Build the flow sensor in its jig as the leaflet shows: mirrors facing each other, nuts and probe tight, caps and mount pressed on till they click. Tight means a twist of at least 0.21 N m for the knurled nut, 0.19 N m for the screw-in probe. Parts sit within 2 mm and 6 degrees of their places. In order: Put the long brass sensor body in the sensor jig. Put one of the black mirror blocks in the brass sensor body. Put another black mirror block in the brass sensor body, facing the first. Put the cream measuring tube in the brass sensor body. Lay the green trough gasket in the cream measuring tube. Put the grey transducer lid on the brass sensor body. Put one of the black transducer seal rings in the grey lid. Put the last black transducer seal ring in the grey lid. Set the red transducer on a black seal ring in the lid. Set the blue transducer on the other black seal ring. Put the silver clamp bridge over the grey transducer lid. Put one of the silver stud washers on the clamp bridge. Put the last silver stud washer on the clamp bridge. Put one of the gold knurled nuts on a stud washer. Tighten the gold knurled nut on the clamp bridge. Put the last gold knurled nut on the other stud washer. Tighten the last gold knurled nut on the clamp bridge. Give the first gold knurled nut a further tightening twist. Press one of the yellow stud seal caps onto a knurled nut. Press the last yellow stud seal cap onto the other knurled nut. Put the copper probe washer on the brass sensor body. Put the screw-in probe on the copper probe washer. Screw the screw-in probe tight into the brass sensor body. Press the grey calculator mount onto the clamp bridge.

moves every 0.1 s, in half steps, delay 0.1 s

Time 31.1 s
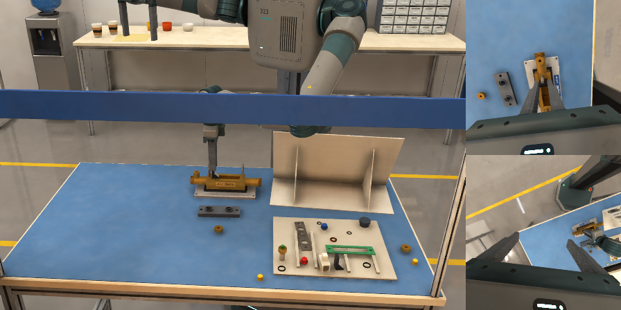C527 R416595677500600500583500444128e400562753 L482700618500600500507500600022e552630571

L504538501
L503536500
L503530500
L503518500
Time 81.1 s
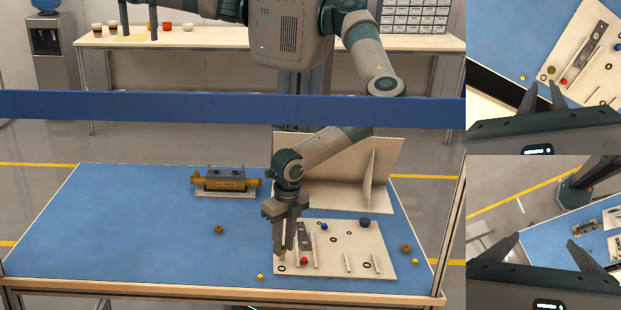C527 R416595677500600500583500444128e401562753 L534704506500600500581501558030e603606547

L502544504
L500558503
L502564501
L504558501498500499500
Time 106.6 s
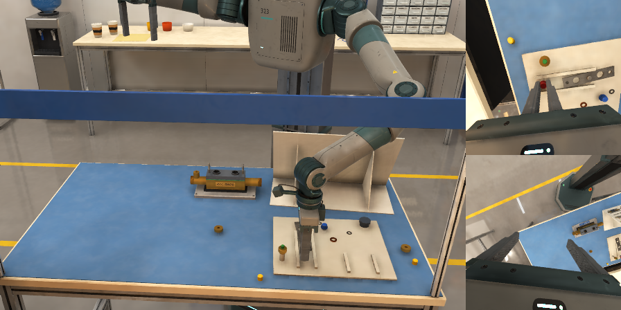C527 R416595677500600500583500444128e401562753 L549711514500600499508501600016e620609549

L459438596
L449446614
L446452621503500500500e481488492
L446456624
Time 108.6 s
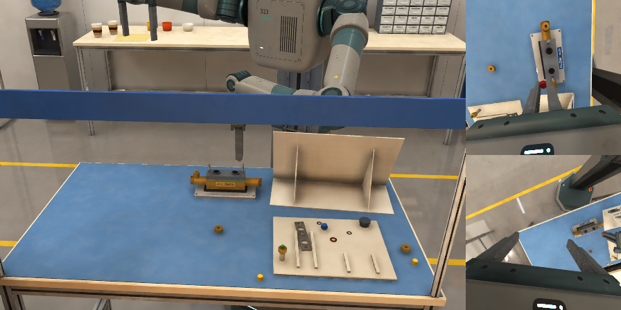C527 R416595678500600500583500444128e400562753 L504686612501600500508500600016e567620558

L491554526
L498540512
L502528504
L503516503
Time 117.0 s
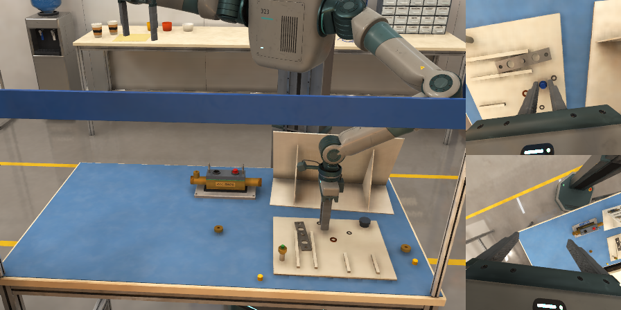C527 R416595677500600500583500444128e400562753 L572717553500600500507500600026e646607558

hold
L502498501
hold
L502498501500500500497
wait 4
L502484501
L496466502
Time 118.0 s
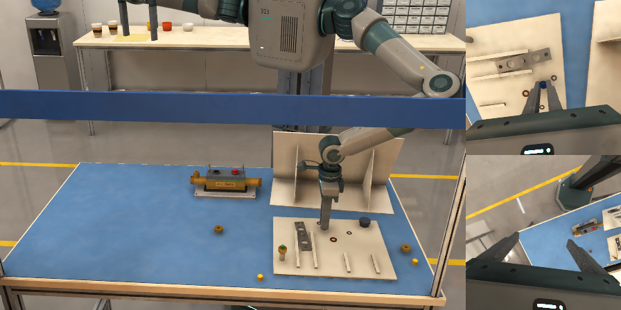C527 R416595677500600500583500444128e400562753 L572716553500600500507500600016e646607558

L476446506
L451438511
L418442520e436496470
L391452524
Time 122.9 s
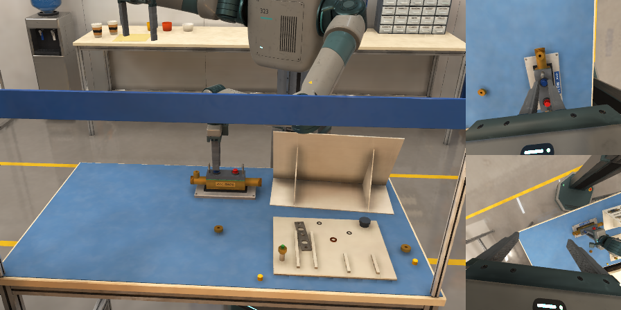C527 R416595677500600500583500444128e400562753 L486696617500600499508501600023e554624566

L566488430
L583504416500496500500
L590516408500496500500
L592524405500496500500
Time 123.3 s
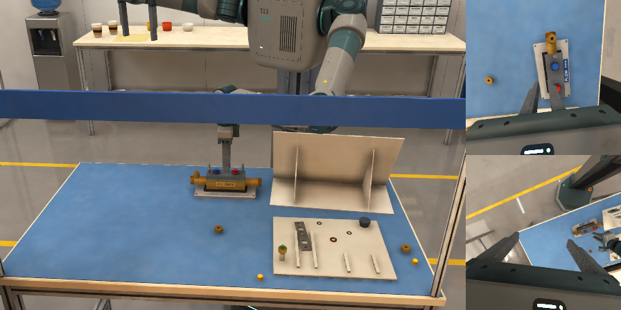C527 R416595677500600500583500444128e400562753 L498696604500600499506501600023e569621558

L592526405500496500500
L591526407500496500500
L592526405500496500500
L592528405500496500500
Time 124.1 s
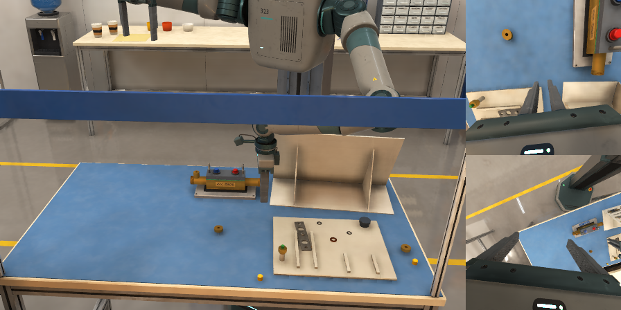C527 R416595677500600500583500444128e400562753 L529706571500600500500500600023e609615550

L592526405500496500500
L590526408498496499500
L583524413498496499500
L573520425e553480505
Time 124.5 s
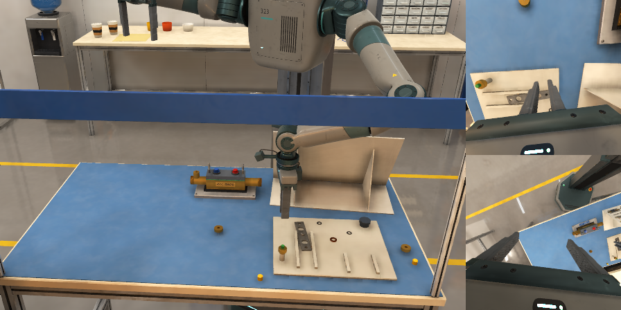C527 R416595677500600500583500444128e400562753 L544711555500600500498500600023e623612551

L561516436500496500500e541482503
L545512452
L533508467
L520504483
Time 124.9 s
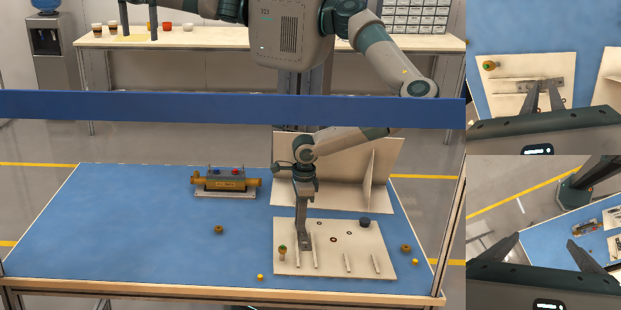C527 R416595677500600500583500444128e400562753 L553713546500600500497500600023e629610552

L512502492
hold
L504498498
L503498500
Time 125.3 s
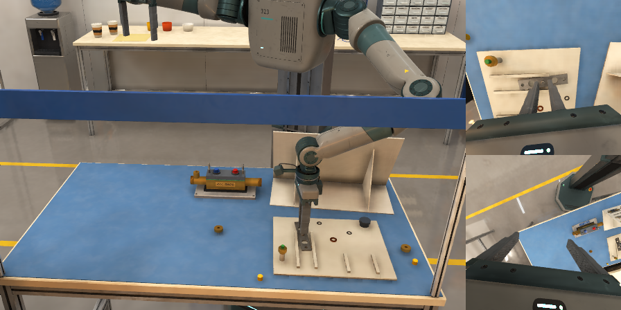C527 R416595677500600500583500444128e400562753 L554714544500600500497500600023e630609552

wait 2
L502510501499500502500
L501520498
L503526500
L503522500
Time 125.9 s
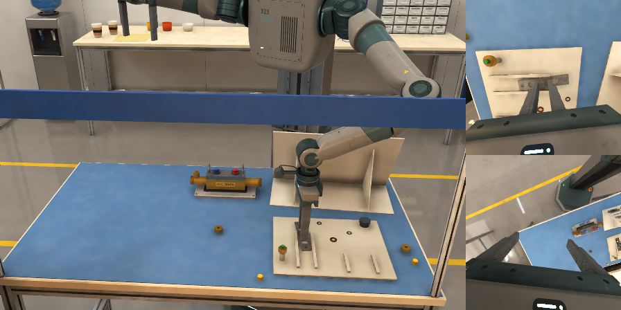C527 R416595677500600500583500444128e400562753 L554716544500600499497501600023e630611553

L502514501
hold
hold
L502500501
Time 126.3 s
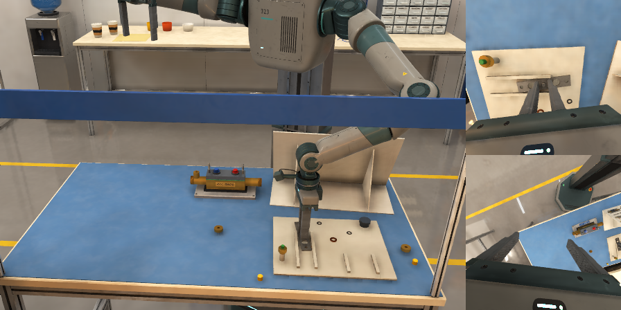C527 R416595677500600500583500444128e400562753 L554718544500600499497501600023e630612553

L502500501500500500485
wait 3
L502498501500500500497
L502498501500500500497
L502498501500500500504
hold
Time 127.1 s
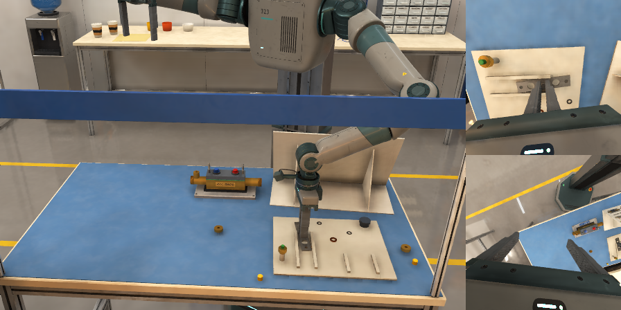C527 R416595677500600500583500444128e400562753 L554718544500600499497501600011e630612553

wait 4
L502484501
L500466503500502500500
L492442509500508500500
L479428525500516500500
L457424548500532500500
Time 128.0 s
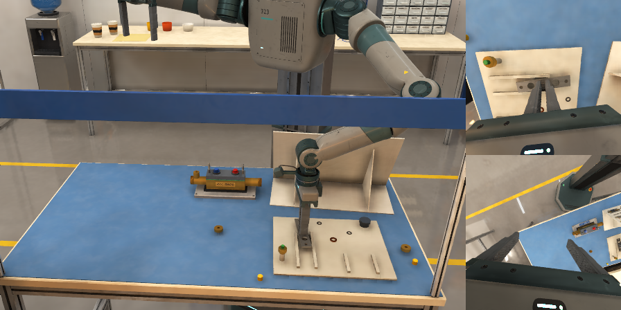C527 R416595677500600500583500444128e400562753 L553712545500600499499501600011e630609552

L435430571500548500500e450478479
L418444588500560500500
L411458597500564500500
L408466600501566498500
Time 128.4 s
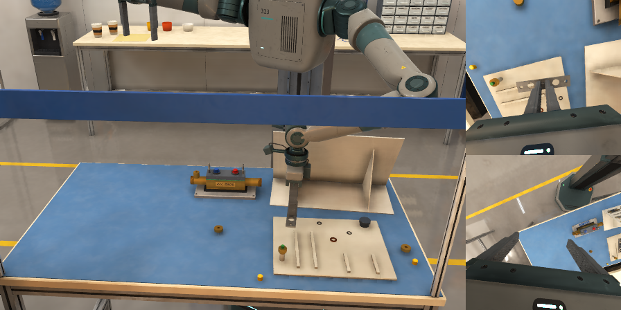C527 R416595677500600500583500444128e400562753 L542701556500600499527501596011e620606549

L407470602501568498500
L407470602500570500500
L407472602502570501500e376498495
L408470600502568501500
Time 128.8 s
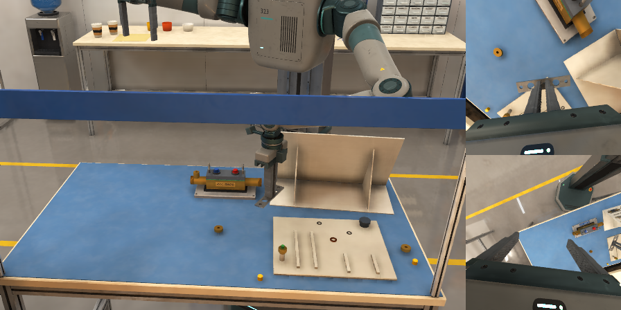C527 R416595677500600500583500444128e400562753 L526697574500600499563501578011e601608547

L410470602502568501500
L410472602500568500500
L411472603500568500500
L414472606500568500500
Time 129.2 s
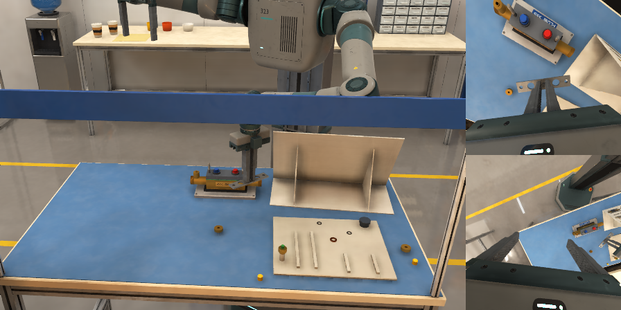C527 R416595677500600500583500444128e400562753 L509692591500600500589500546011e578607549

L420472605502566501500
L438478599502560501500
L456484591502552501500
L477494572499538502500
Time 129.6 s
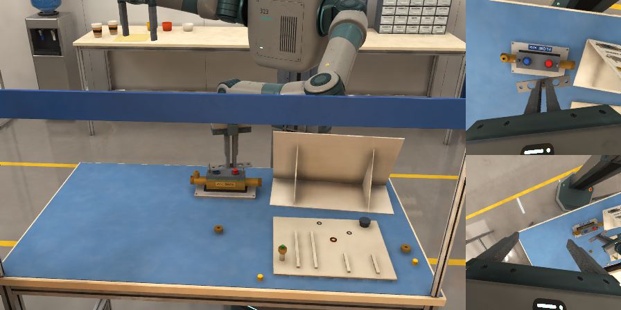C527 R415595677500600500583500444128e400562753 L496688608500600500600500510011e558605555

L489504554500528500500
L499508533500516500500
L500508516
L502504507
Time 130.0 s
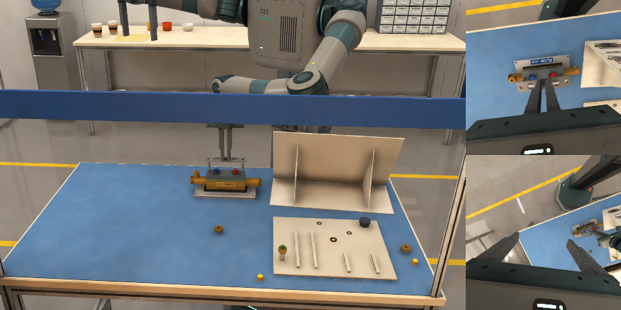C527 R416595677500600500583500444128e400562753 L493689617500600500600500494011e553606558

L503502503
hold
hold
hold
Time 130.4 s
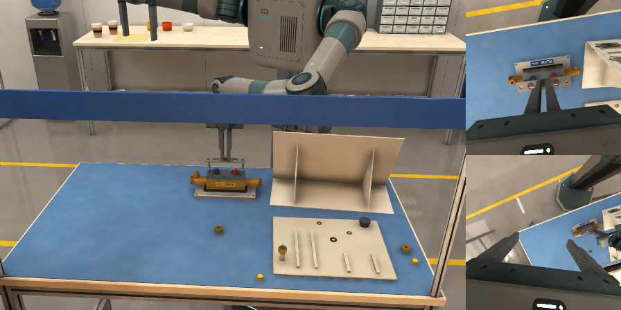C527 R416595677500600500583500444128e400562753 L493690617500600500600500494011e553607558

hold
hold
L504498498
hold
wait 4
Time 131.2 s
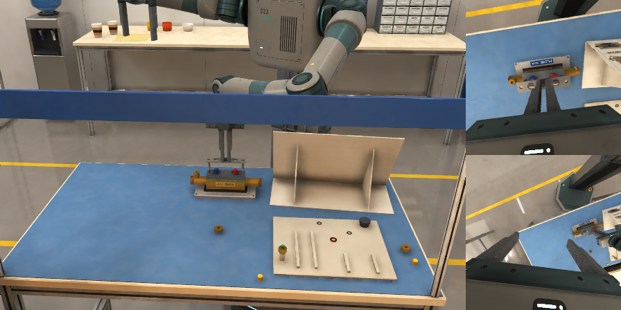C527 R416595677500600500583500444128e400562753 L494690617500600500600500494011e553607558

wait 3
L504502501502502501500
L503508503
L503512503
L503516503
L504522501
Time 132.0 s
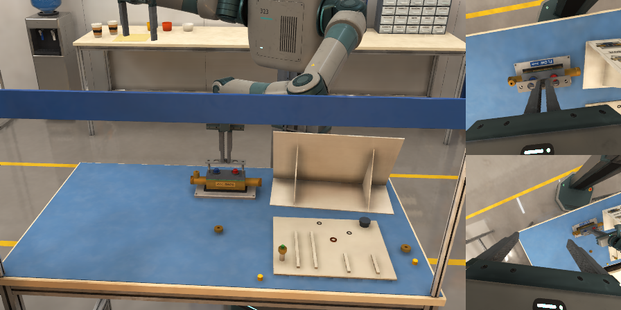C527 R416595677500600500583500444128e400562753 L494692617499600501600501493011e553608558

L504530501
L503534500
L503534500
L503528500
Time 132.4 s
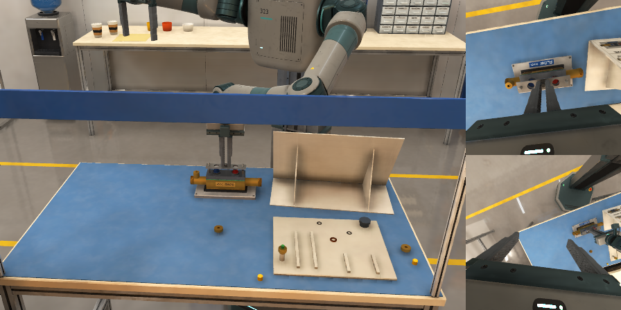C527 R416595677500600500583500444128e400562753 L494698617500600501600500493011e554612559

L503520500
hold
hold
hold
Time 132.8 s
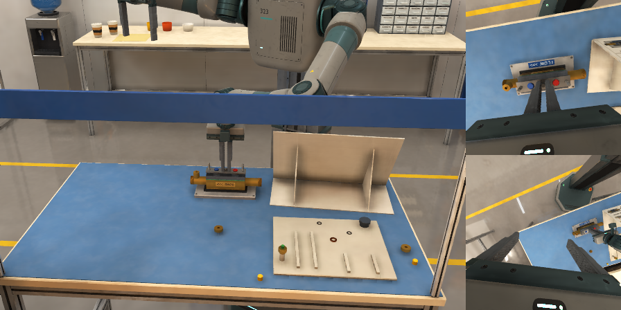C527 R416595677500600500583500444128e400562753 L494700617499600501600501493011e554613560

hold
L503500503500500500515
L503500503500500500506
hold
L503498500
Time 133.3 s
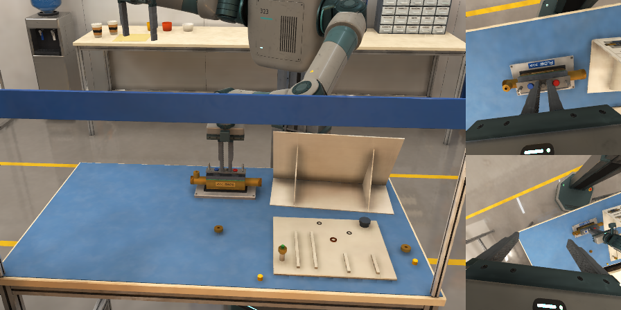C527 R416595677500600500583500444128e400562753 L494701617500600501600500493017e554613560

L503490500
L503478500
L508466494e499472489
L514460483500498500500
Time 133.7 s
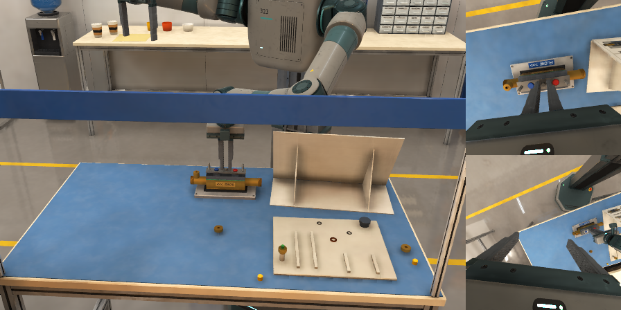C527 R416595677500600500583500444128e400562753 L494698617500600501600500493017e554612559

L529466459500496500500
L547484435500492500500
L562502411500490500505
L569518399500488500500
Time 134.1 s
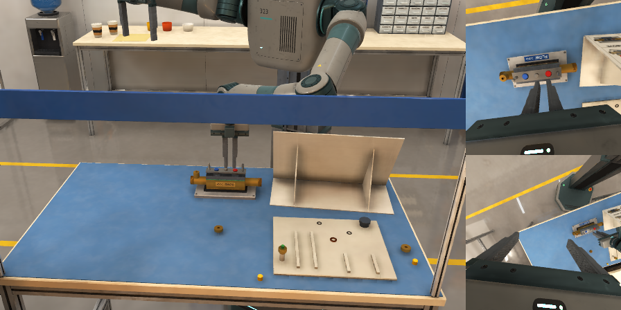C527 R416595677500600500583500444128e400562753 L500694607499600500600501496022e563607553

L573526394500488500500
L576530394500486500500
L579532396500486500500
L583532397498486499500
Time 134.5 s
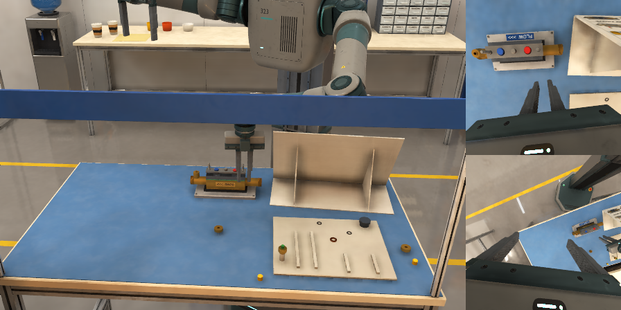C527 R416595677500600500583500444128e400562753 L512699589499600501600501504022e583606548

L589532403498488499500
L596530411500488500500
L604530420500488500500e610488496
L610532431499486502500e609486500
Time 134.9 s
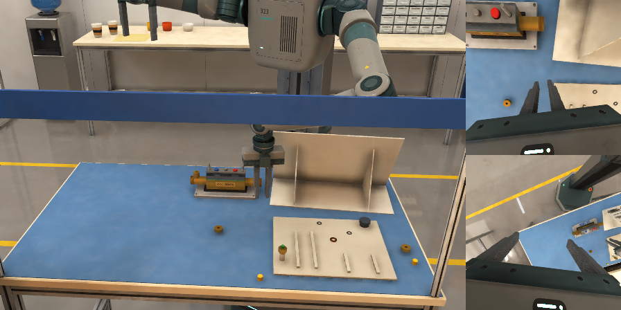C527 R416595677500600500583500444128e400562753 L528705573500600501599500512022e602605546

L618532443497486500500e610488506
L624532458498486499500
L625530469500488500500
L623530478500488500500
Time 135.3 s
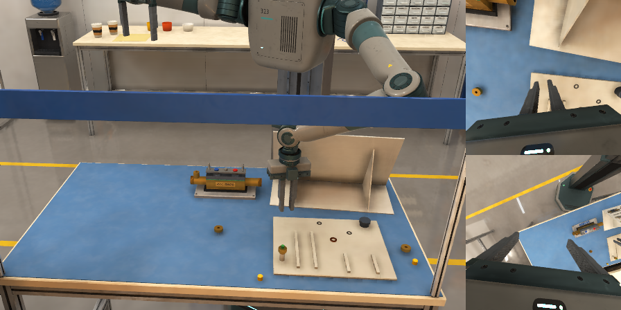C527 R416595677500600500583500444128e401562753 L548711565500600500598500520022e622603548

L613526483500490500500
L597524487500490500500
L574518489
L555512494500494500500
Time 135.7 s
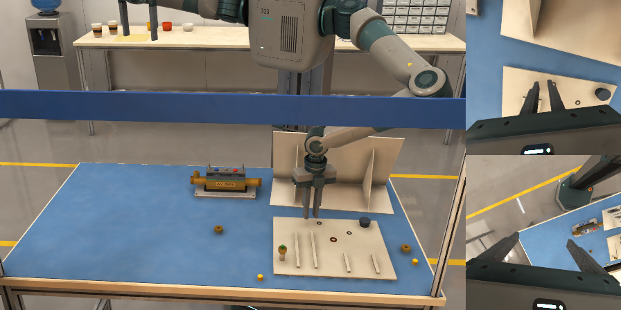C527 R416595677500600500583500444128e400562753 L565715562499600500597500525022e637602552

L537508497
L523504498
hold
hold
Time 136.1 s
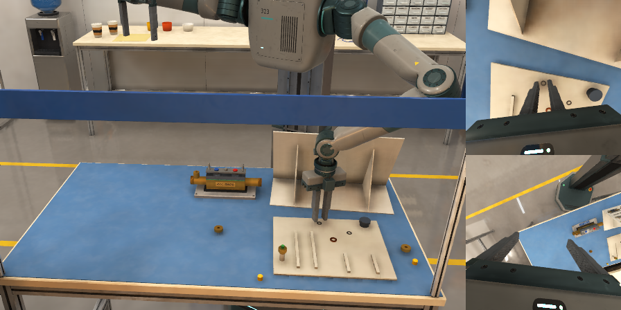C527 R416595677500600500583500444128e400562753 L570716562499600500596501527022e641602554

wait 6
L500498503
hold
hold
hold
L500508500498500499500
L500516500
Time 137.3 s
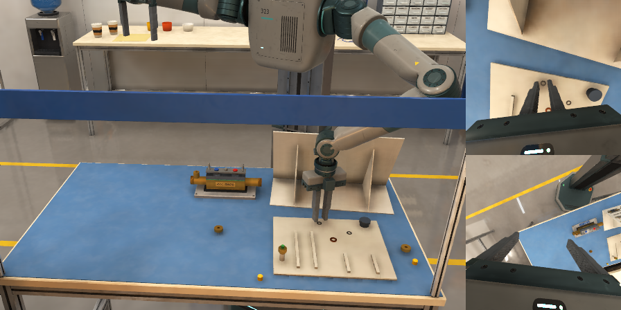C527 R416595677500600500583500444128e400562753 L570717562500600500596500527022e641602554

L499520502
L500518503
hold
L502504501
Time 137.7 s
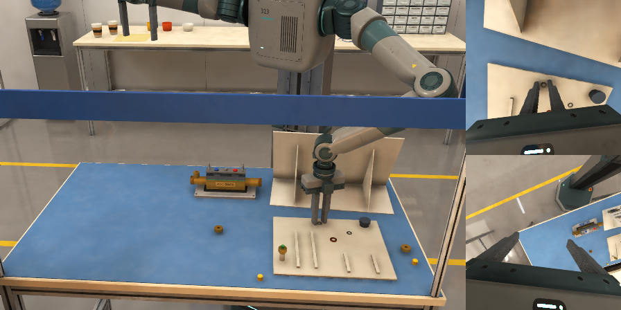C527 R416595677500600500583500444128e400562753 L570720562500600500596500527022e639604554

hold
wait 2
L501500498500500500497
L501500498500500500496
L502500501500500500497
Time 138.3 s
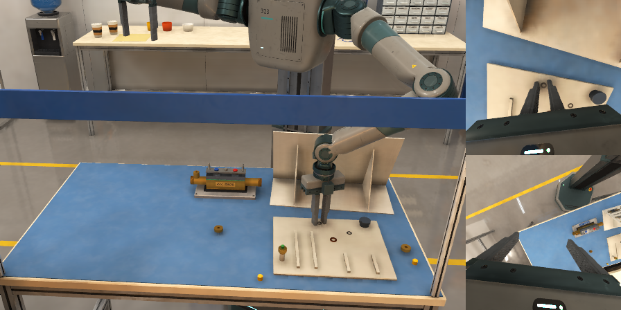C527 R416595677500600500583500444128e400562753 L570720562500600500596500527018e639604553

L502500501
L502500501500500500497
hold
L502498501
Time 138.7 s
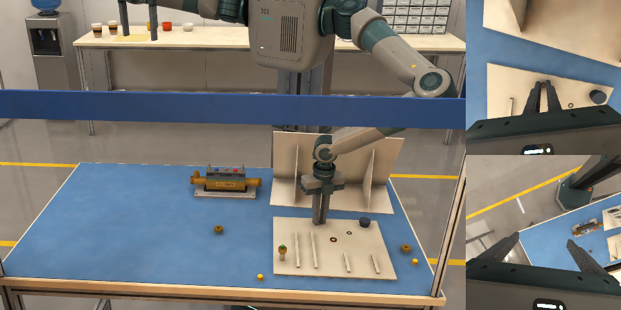C527 R416595677500600500583500444128e400562753 L570720562500600500596500527014e639604553

L502492501
L502484501
L502478501
L502478501e501486496
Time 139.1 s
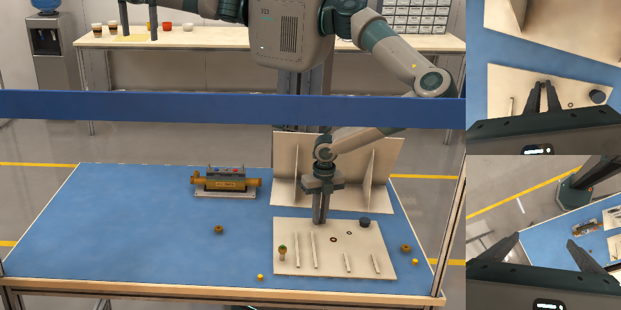C527 R416595677500600500583500444128e400562753 L570718561500600500596500527014e640603553

Le498488496
hold
hold
hold
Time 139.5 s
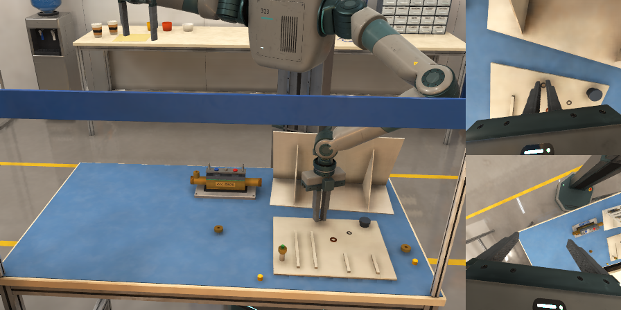C527 R416595677500600500583500444128e400562753 L570716562500600500596500527014e640601553

L502498501
hold
L502490501
L499476502
L482456503500496500500
L457436508500490500500
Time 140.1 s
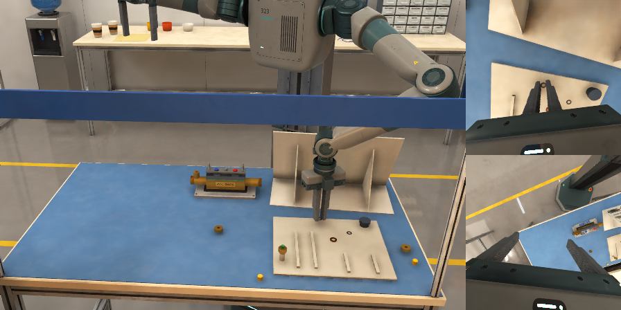C527 R416595677500600500583500444128e400562753 L569714561500600500596500527014e640600553

L426430514500482500500
L399434515500476500500
L381450518500472500500e394504468
L370462519500470500500
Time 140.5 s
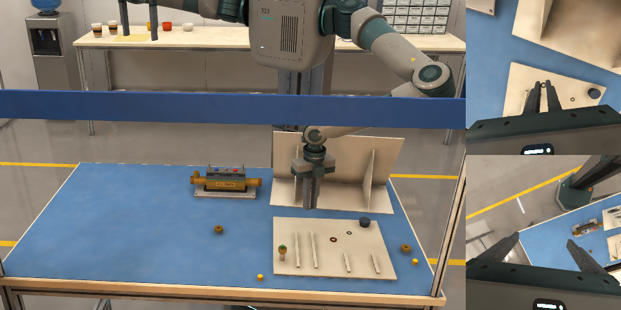C527 R416595677500600500583500444128e400562753 L556703563500600500593500537014e629599549

L366472526500470500500
L365476533500470500500
L370480543499470502500
L376482555499470502500
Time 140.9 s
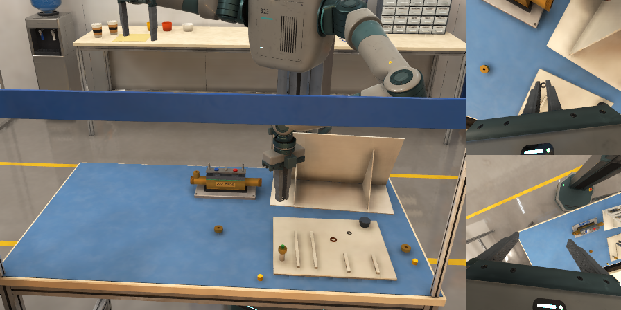C527 R416595677500600500583500444128e400562753 L533698567501600500585499553014e607603546

L381482567499470502500e371522507
L386482577499470502500e371520514
L393480585500470503500
L399482593500470503500
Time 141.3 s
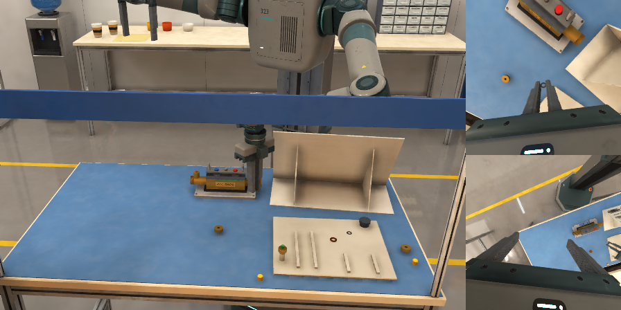C527 R416595677500600500583500444128e400562753 L512696579500600499574500567014e585607548

L407482599502468501500
L411482606500468500500
L417482608499470502500
L419482609499470502500
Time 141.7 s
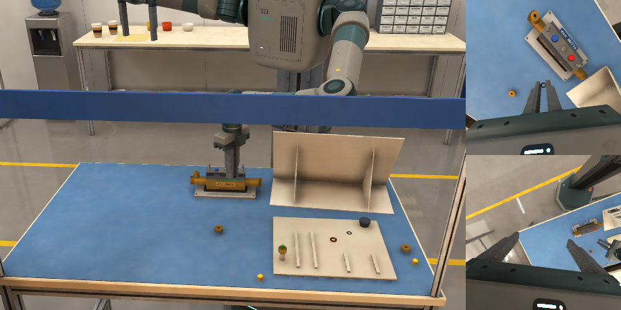C527 R416595677500600500583500444128e400562753 L496693596500600500560500580014e565611554

L425484602500472503500
L434486588502476501500
L448492571502480501500
L462496552499486502500
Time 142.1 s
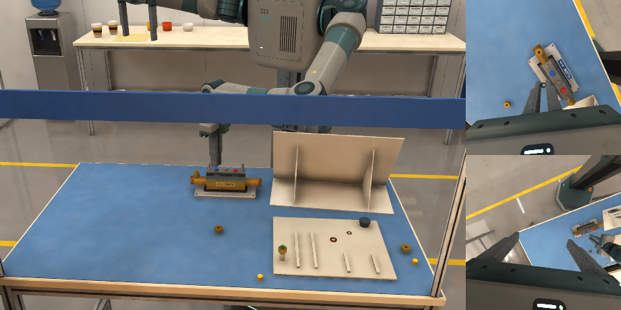C527 R416595678500600500583500444128e400562753 L483691612500600500546500589014e550615563

L476502535499490502500
L489504519
L497504510
hold
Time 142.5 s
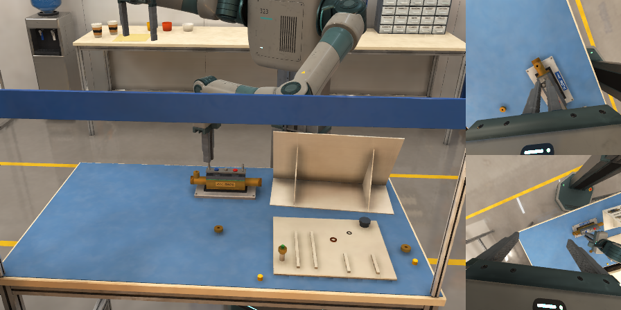C527 R416595677500600500583500444128e400562753 L478691618500600499541501591014e545616567

hold
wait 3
L504498501
L506498499
hold
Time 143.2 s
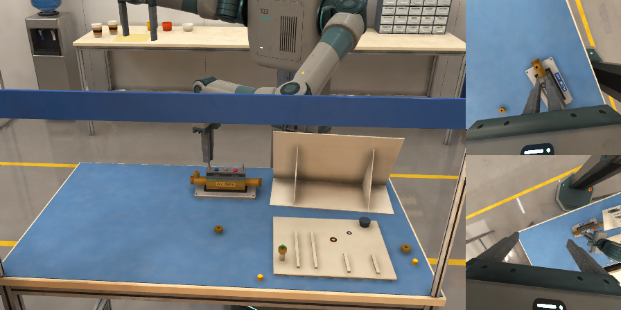C527 R416595677500600500583500444128e400562753 L478691618500600499541501591014e545617567

hold
hold
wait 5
L503506503501500498500
L503514503
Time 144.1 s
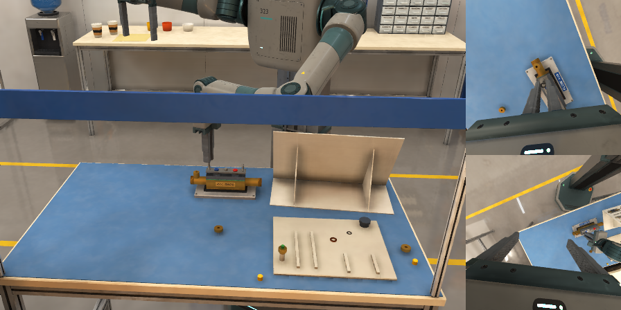C527 R416595677500600500583500444128e400562753 L478691618500600499541501591014e546617567

L503518503
L502520501
L502528501502500501500
L503538500
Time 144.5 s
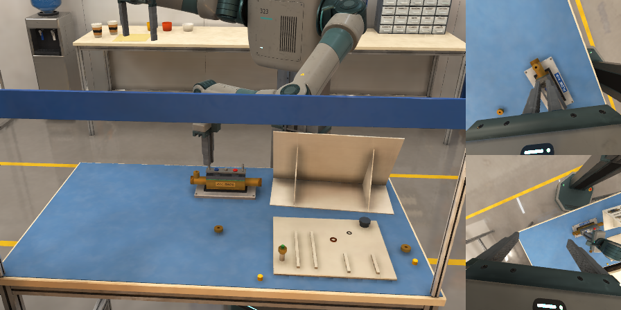C527 R416595677500600500583500444128e400562753 L478695619501600500541500591014e546619568

L504536501
L504526501
L503514500
hold
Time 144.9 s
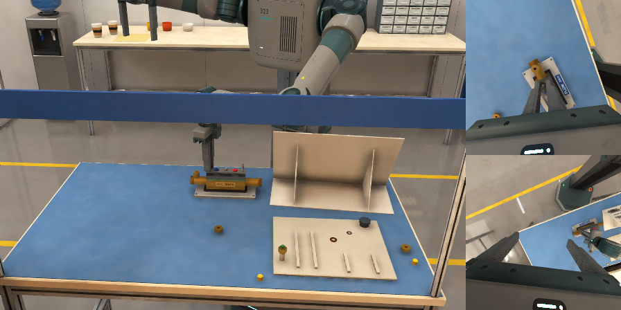C527 R416595677500600500583500444128e400562753 L478701618500600501541499591014e547622569

hold
hold
hold
L503500500500500500507
hold
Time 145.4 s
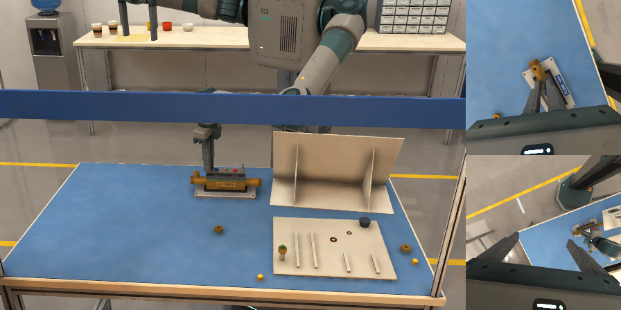C527 R416595677500600500583500444128e400562753 L478701618500600501541499591015e547622569

hold
hold
L503492500
L503478500
L503456500
